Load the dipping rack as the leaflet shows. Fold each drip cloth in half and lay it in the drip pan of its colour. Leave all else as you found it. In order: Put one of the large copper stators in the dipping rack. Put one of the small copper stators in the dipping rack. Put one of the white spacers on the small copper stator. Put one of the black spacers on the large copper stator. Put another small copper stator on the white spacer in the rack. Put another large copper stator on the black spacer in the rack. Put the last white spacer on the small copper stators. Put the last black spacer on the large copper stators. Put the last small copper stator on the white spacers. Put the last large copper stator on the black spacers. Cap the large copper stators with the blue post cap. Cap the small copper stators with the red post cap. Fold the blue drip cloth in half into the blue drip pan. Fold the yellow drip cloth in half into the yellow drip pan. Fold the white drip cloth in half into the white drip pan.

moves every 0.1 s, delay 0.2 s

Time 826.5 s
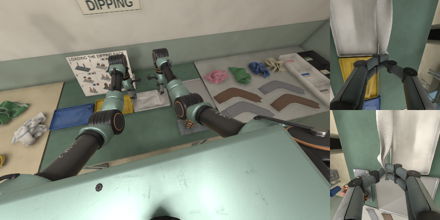C562 R493648363498596473476526593000t500492643i512508645m488510646e523596305 L448648353512596476520474406000t500500642i512500644m488493648e445596287

hold
hold
hold
hold
hold
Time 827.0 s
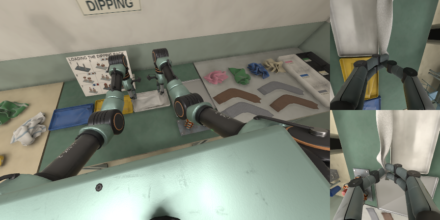C562 R493648364499596473476526594000t500492643i512508645m488510646e524596307 L449648354512596476520474405000t500500642i512500644m488493648e446596288

hold
hold
hold
hold
hold
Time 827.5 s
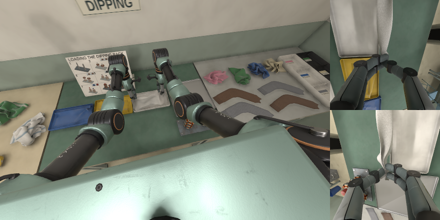C562 R493648364499596473476526594000t500492643i512508645m488510646e524596306 L449648354512596476520474405000t500500642i512500644m488493648e446596288

hold
hold
hold
hold
hold
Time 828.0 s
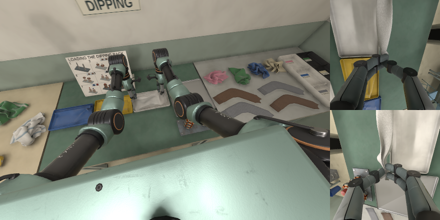C562 R493648364498596473476526594000t500492643i512508645m488510646e524596306 L449648354512596476520474405000t500500642i512500644m488493648e446596288

hold
hold
hold
hold
hold
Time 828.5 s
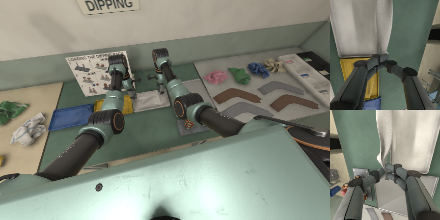C562 R493648364498596473476526594000t500492643i512508645m488510646e524596306 L449648354512596476520474405000t500500642i512500644m488493648e446596288

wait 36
R501501499 L501500499
R502503500501500500500 L501501500501500500500
R502506501502500500500 L501502501502500500500
R501507502503500501500 L501504501502500501500
R500509502504500501500 L500505502503500501500
R500510502504500501500 L500506503504500501500
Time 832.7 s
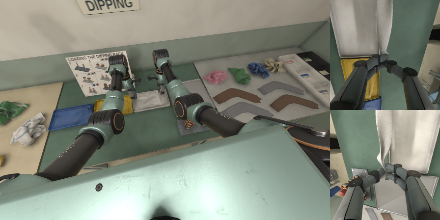C562 R494650365498597475476524594000t500492643i512508645m488510646e524597306 L449649354512597478520476405000t500500642i512500644m488493648e446596288

R499511501504500501500 L499506503504500501500
R499511501504500501500 L499505503503500501500
R499511502505501501500 L499506503504499501500
R500511503505501501500 L499507503505499501500
R500510503505500501500 L500508503505500501500
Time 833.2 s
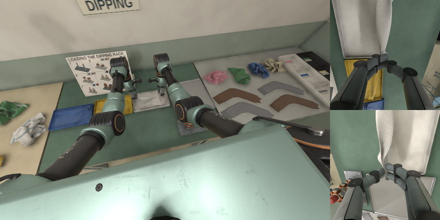C562 R493656367497598481476517595000t500492643i512508645m488510646e525600303 L449653357510598483520481404000t500500642i512500644m488493648e447597287

R500510504505500501500 L501508504505500501500
R499510504506500502500 L500509504505500501500
R499510504505501502500 L498509504505500501500
R498509505505501501500 L497509505505500501500
R498509506505500501500 L498509506505499501500
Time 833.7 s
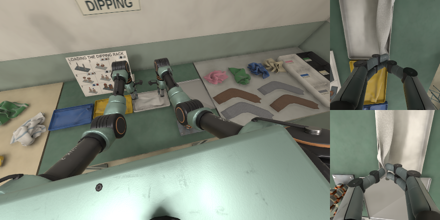C562 R493663369494599490476508597000t500492643i512508645m488510646e525603301 L448658360509599492521490403000t500500642i512500644m488493648e447600284

R498509505505500501500 L498510506505499501500
R500509505505500501500 L498510506505500502500
R500508505505500501500 L498509506505500502500
R500509505505500501500 L499509506506500501500
R499508505505501501500 L499509506506499501500
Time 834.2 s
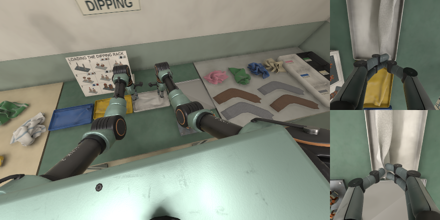C562 R492668373493600499476499597000t500492643i512508645m488510646e526604300 L447663364506600500522499402000t500500642i512500644m488493648e447601284

R499507505505501501500 L499508506506499501500
R499506506505500502500 L499508506506500501500
R499506505505500502500 L498508506506500502500
R499506505505500501500 L498509506506500502500
R498507505504500501500 L499509505506499501500
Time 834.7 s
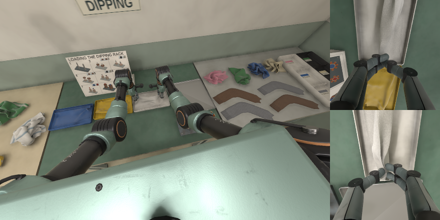C562 R491672377490599507477491597000t500492643i512508645m488510646e527605299 L446668368505599510522509403000t500500643i512500644m488493648e447602282

R498507505504501501500 L498510505506499501500
R499507505505501501500 L497510506505500501500
R499507504505500501500 L498510506505500501500
R498507505504500501500 L499509506506500501500
R499507505504500501500 L499510506506499502500
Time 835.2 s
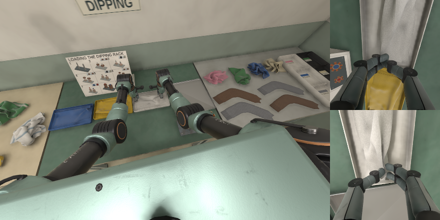C562 R490677380489598515478483596000t500492643i512508645m488510646e527605299 L445674372502598520523519404000t500500643i512500644m488493648e447603282

R500507505504500501500 L498510507506499502500
R500507504504500501500 L499509507506500501500
R499507504504501501500 L499509506506500501500
R499506504504501501500 L499508505505500501500
R500505503503500501500 L498507504504500501500
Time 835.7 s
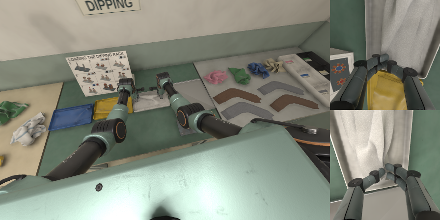C562 R490681384487597522479476595000t500492643i512508645m488510646e527605300 L444680376500596529523529407000t500500643i512501644m488493648e446603282

R500503502 L498504502503500501500
R501501500501500500500 L499502501
hold
R501499498
hold
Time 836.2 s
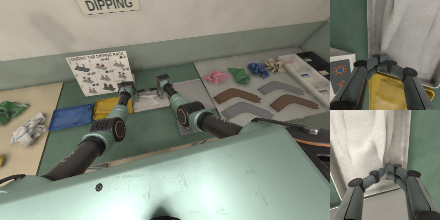C562 R489683385487596525480473594000t500492643i512508645m488510646e527604300 L444683379498594534523534409000t500500643i512501644m488493648e446602283

hold
L500499498
hold
hold
hold
hold
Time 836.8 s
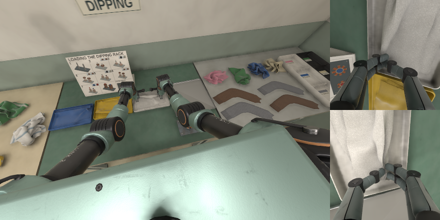C562 R489684385487596525480473594000t500492643i512508645m488510646e527604301 L444683379498594534523534409000t500500643i512501644m488493648e446602283

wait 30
R499499499 L500498498
R498498500t500504498i500498499m500496498 L500498498501499500500t500499499i500499500m500508496
R498497501502500500500t500495501i500506501m500504500 L500498498t500510501i500488502m500497498
R499497502t500486502i500513501m500511501 Lt500521503i500479503m500487499
R499498502502500501500t500484502i500514501m500513501 L500498498t500523503i500478503m500484499
R499497504503500501500i500511501 L500498498t500518502m500486500
R500498503503500501500 L500497498t500508500m500492500
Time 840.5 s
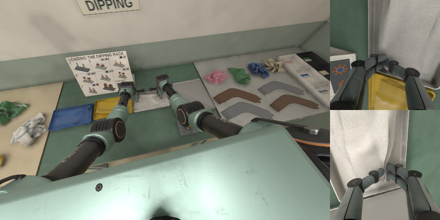C562 R489683387487595527479471593013t500485645i512515646m488515646e527603301 L444683379498594535524534409008t500513644i512488646m488487646e446603282

R500497502 Lt500502500m500497500
R500497501 L500497498
R500497501501500500500 L500497498
R501497500 L501496498
R501495500 L501495498
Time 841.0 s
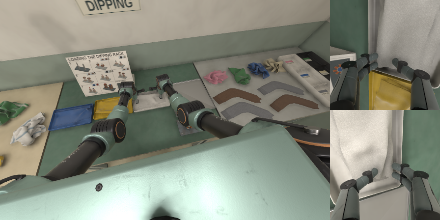C562 R488683389486594530480468593030t500476645i512523647m488523647e527603302 L443682379498594535524534409030t500524645i512477647m488477646e446603282

R500492499499500500500 L501492497499500500500
R500489498498500500500t500497500i500503500m500503500 L500489497498501499500t500503500i500497500m500497500
R500486497497500499500 L500486497497501499500
R500483496496500499500t500496500i500504500m500504500 L500485497496500499500t500504500i500496500m500496500
R501481496495500499500t500495500i500505500m500505500 L501483497494500499500t500505500i500495500m500495500
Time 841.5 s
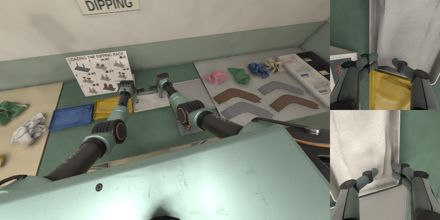C562 R488680389486595528480469593032t500474645i512524647m488524647e527603302 L444679378499594533523532408032t500525645i512476647m488476646e446604281

R502481495493499499500 L501482496493501499500
R502483493493499498500t500493500i500507500m500507500 L502483494493501498500t500507500i500493500m500493500
R502486492493499498500t500495500 L502485494494500498500
R501490494 L501490495496500499500
hold
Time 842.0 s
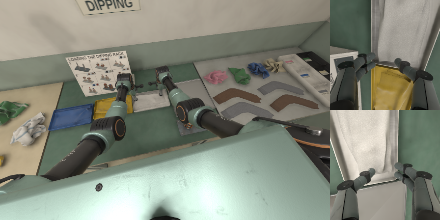C562 R489671386488598518478480595046t500467645i512531647m488531647e526600304 L444671376501597523523522405046t500532645i512469647m488469646e446601284

hold
hold
hold
R501496497t500498500i500502500m500502500 L499495497499500500500t500502500i500498500m500498500
R502491496499500500500t500496500i500504500m500504500 L499490495t500504500i500496500m500496500
R504483494t500493500i500507500m500507500 L497483492499500500500t500507500i500493500m500493500
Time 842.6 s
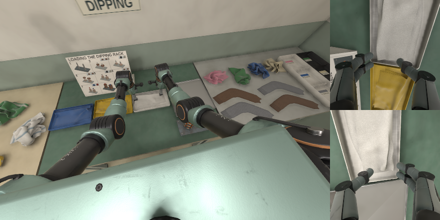C562 R489669386488598516478482596052t500465645i512534647m488534647e526600304 L444669375502598520523519405052t500535645i512466647m488466646e446600284

R507476492499500500500t500496500i500504500m500504500 L496477489t500504500i500496500m500496500
R510472490499500499500t500490500i500510500m500510500 L494470487498500499500t500510500i500490500m500490500
R512468489498500499500t500497500i500504500m500504500 L492466485497500499500t500504500i500496500m500496500
R513467489497500499500t500489500i500511500m500511500 L488466483t500511500i500489500m500489500
R515467490t500497500i500504500m500504500 L486467482498500500500t500503500i500497500m500497500
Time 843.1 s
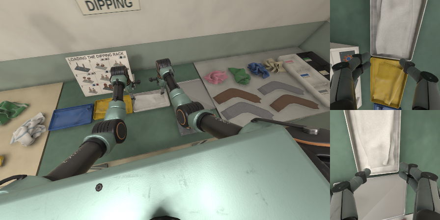C562 R493658382489598513478484596070t500456646i512543647m488543647e526604300 L441657370503598517523516404071t500545645i512457647m488457647e447604281

R518469491498500499500t500489500i500511500m500511500 L484469482497500500500t500510500i500489500m500489500
R520471491498500499500t500497500i500504500m500503500 L483470483497500499500t500503500i500496500m500497500
R521472491497500500500t500489500i500511500m500511500 L482471483497501499500t500511500i500489500m500489500
R522472491497500500500t500497500i500503500m500503500 L482472482497501499500t500503500i500498499m500497500
R520474492t500490500i500510500m500510500 L484475484497500500500t500510500i500490500m500490500
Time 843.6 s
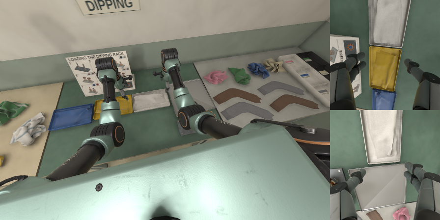C562 R502642377490599510478488597089t500446646i512553647m488552647e530607299 L433641362504599514523512403089t500553646i512447647m488448647e443607278

R518477493499500499500t500496500i500502500m500502500 L487478486t500503500i500498500m500498500
R512483495t500490500i500509500m500510500 L491484490498500500500t500509500i500490500m500491500
R507489497499500499500t500488501i500514500m500514500 L494490493t500515500i500485500m500485500
R503495498t500490500i500514499m500514499 Lt500514500i500486500m500487500
R501498499499500500500t500492499 Li500491499m500491499
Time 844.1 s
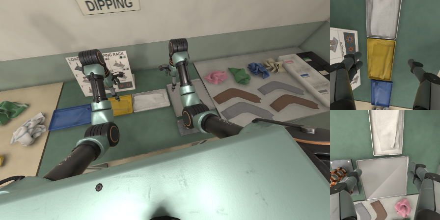C562 R510632375490599508478490597115t500433646i512565647m488566647e533607301 L427632356504599510523509403114t500566646i512435647m488435647e438607279

Rt500496499
Ri500501500m500501500
Lm500499500
B494500500
B483500500
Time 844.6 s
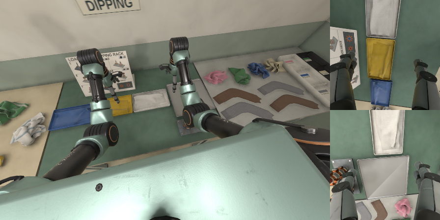C562 R510632375490599507478491597126t500425645i512574647m488574646e533607301 L427632356504599510523509403126t500575646i512426646m488426646e438606279

B470500500
B459500499
L502495493 B448500499
B440500499
B435500500
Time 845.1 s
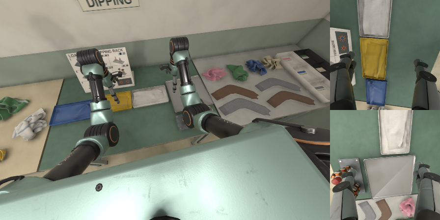C562 R510632374490599507478491597126t500425645i512574647m488574647e534607299 L427631355504599510523509403126t500575646i512426646m488426647e439607277

B433500500
B432500500
B435500499
B440500499
B446500499
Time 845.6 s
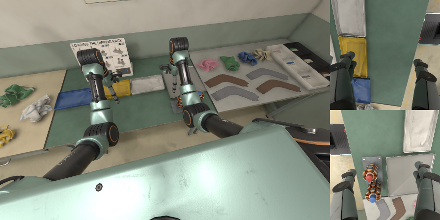C561 R510632375490599507478491597126t500425645i512574647m488574647e533607301 L427631356504599510523509403126t500575646i512426646m488426647e438606279

B456500500
B465500500
B477500500
R500500500 B490500500
hold
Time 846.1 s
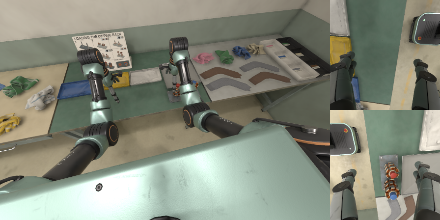C561 R510632376490599507478491597126t500425645i512574647m488574647e533606303 L427631357504599510523509403126t500575646i512426646m488426647e438606281

hold
hold
hold
hold
hold
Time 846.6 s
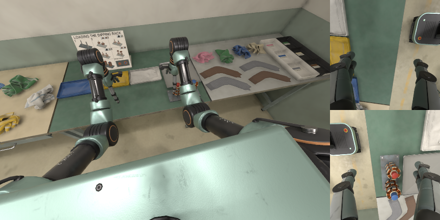C562 R510632374491599506478492597126t500425645i512574647m488574647e534607300 L427632355504599510523508403126t500575646i512426646m488426647e439606278

hold
hold
hold
hold
hold
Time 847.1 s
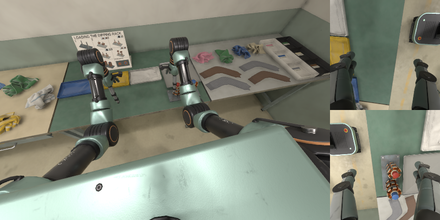C562 R510632375490599507478491597126t500425645i512574647m488574647e533607301 L427632356504599510523509403126t500575646i512426646m488426647e438606278

hold
hold
hold
hold
B498500500
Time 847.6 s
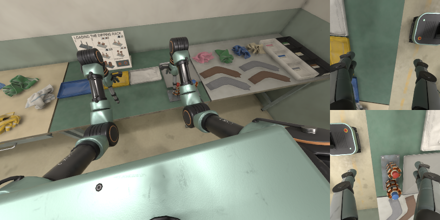C562 R510632375490599507478491597126t500425645i512574647m488574647e533607301 L427631356504599510523509403126t500575646i512426646m488426647e438606279

B488500500
B474500501
B459500501
B448500502
B439499502
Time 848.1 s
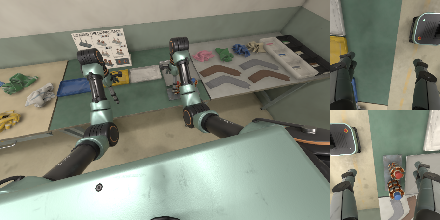C562 R510632373491599506478492597126t500425645i512574647m488574647e534607298 L427632354504599509523508403126t500575646i512426646m488426647e439607276

B437499502
B442500501
B451500501
B463500501
B478500501
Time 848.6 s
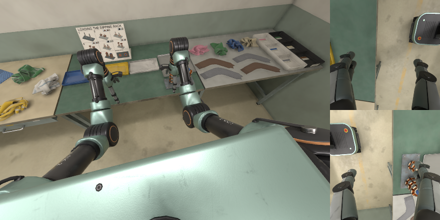C561 R510631376490599507478491597126t500425645i512574647m488574647e533607303 L427631357504599510523509403126t500575646i512426646m488426647e438607281

hold
hold
hold
hold
hold
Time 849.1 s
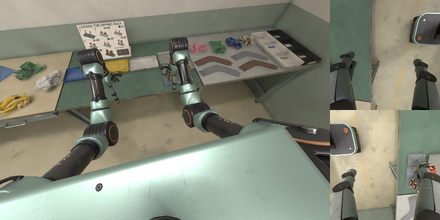C562 R510632375491599507478491597126t500425645i512574647m488574647e534606301 L427632356504599510523508403126t500575646i512426646m488426647e438606278

hold
hold
hold
hold
hold
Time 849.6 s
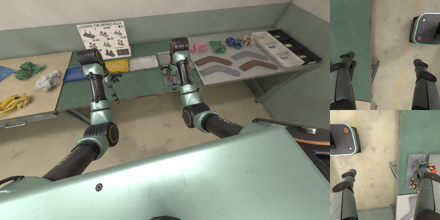C562 R510632375490599507477491597126t500425645i512574647m488574647e533607301 L427631356504599510523509403126t500575646i512426646m488426647e438606279

hold
hold
hold
hold
hold
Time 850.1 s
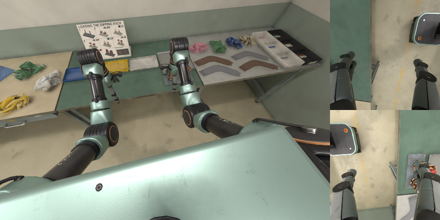C562 R510632375490599507478491597126t500425645i512574647m488574647e533607301 L427631356504599510523509403126t500575646i512426646m488426647e438606279

hold
hold
hold
hold
hold
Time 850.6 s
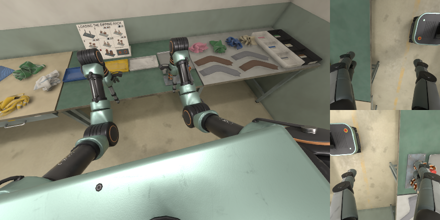C562 R510632375490599507478491597126t500425645i512574647m488574647e533607301 L427631356504599510523509403126t500575646i512426646m488426647e438606279

hold
hold
hold
hold
hold
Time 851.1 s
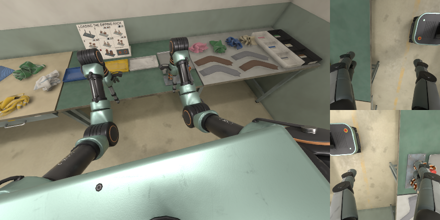C562 R510632375490599507478491597126t500425645i512574647m488574647e533607301 L427631356504599510523509403126t500575646i512426646m488426647e438606279

done
